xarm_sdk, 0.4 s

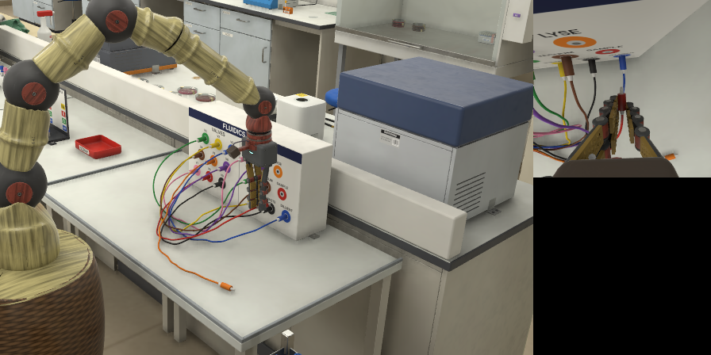R 596 -192 126, 5 -1 -100, -7 -100 0, 12. Base. Camera -499 -1369 889, 63 67 -39, 74 -67 4
arm.set_servo_cartesian([596.0, -191.8, 125.8, 179.9, -2.9, -4.1])
arm.set_gripper_position(77)
base.move(0.0, 0.0, 0.0)

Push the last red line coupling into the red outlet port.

arm.set_servo_cartesian([637.1, -179.6, 133.4, 180.0, -3.1, 1.2])
arm.set_gripper_position(1)
base.move(0.0, 0.2, 0.0)
